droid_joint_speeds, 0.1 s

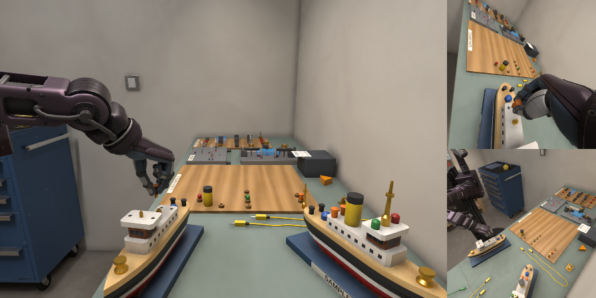R joints 77 133 -86 103 117 -46 -28, 202 -565 154, 6 3 -100, 98 -18 6, 2, tips 12 31 105, 20 49 106, 5 43 104, -8 35 48, -18 34 44. Torso joints 653. Base. Camera -98 -955 357, 77 58 -26, 60 -80 -1

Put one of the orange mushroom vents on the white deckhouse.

[0.00, 0.01, 0.00, 0.01, 0.00, 0.00, 0.00, 1.00, 0.000, 0.000, 0.000, 0.000, 0.000, 0.000, 0.000, 0.000, 0.000, 0.000, 0.000, 0.000, 0.000, 0.000, 0.000, 0.000, 0.000, 0.000, 0.00]
